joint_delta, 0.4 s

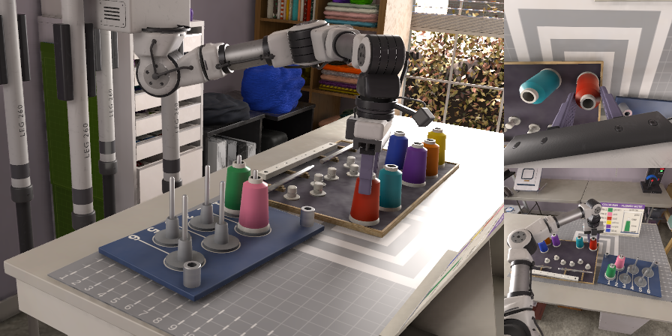R joints -29 105 91 75 75 92 118, 836 -98 82, 0 -1 -100, 27 -96 1, 43. Torso joints 639. Base. Camera 1244 -1022 436, -55 77 -32, 81 59 4

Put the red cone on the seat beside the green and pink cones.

R510544466500466542477490 B500500500
